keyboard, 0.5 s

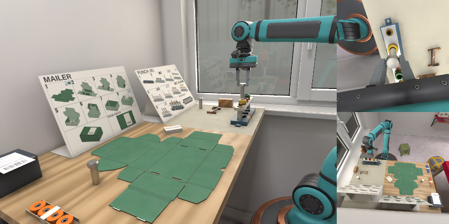R 333 151 948, 0 100 0, -87 0 49, 29. Camera 331, -2 27 96, 100 7 0

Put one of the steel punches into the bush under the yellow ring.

> f12 x29
